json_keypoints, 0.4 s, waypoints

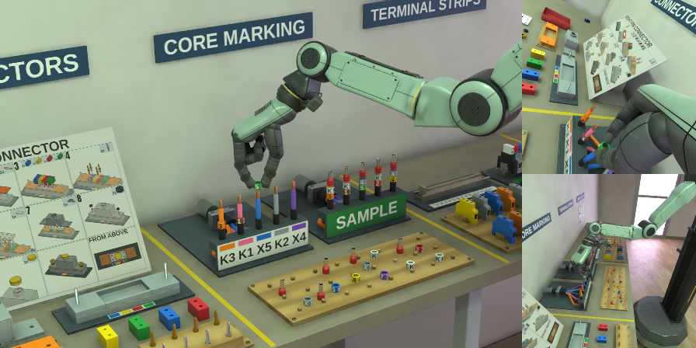R 746 233 161, -3 3 -100, 67 74 1, 1, tips 20 42 149, 22 70 150, 9 54 76, -13 52 68. Base. Camera -478 1261 804, 71 -60 -37, -65 -76 -3
{"arm": {"points": [749.4, 229.3, 280.9, 738.6, 225.6, 161.0, 752.9, 241.4, 161.1], "thumb": [19.5, 41.6, 148.6], "index": [21.5, 69.6, 149.5], "middle": [8.5, 54.4, 75.9], "ring": [-13.4, 52.0, 67.6]}, "base": [0.0, 0.0, 0.000]}

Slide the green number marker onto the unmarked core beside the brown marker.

{"arm": {"points": [746.0, 228.1, 236.3, 737.6, 226.5, 116.1, 751.5, 241.5, 116.7], "thumb": [20.7, 55.3, 144.6], "index": [23.4, 56.1, 144.9], "middle": [8.5, 53.9, 76.1], "ring": [-13.3, 52.1, 67.7]}, "base": [0.1, 0.0, 0.000]}
